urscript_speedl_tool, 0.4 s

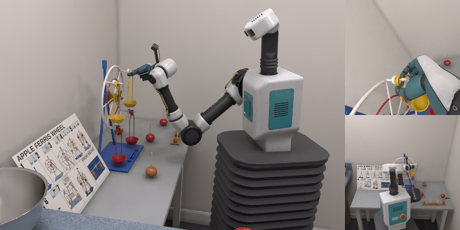R -177 342 1521, -92 35 16, 18 2 98, 15, tips 15 25 124, 16 65 125, 6 46 62, -10 43 56, -22 42 51. Base. Camera 738, 1 34 94, 100 -4 0

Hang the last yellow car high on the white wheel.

speedl(in_tool([-0.007, 0.007, 0.002, 0.00, 0.00, 0.00]), a=5)
rq_move(254)
set_thumb([0.003, 0.000, 0.000])
set_index([-0.001, 0.003, 0.002])
set_middle([0.000, 0.000, 0.000])
set_ring([0.000, 0.000, 0.000])
set_little([0.000, 0.000, 0.000])
set_base([0.000, 0.000, 0.000])
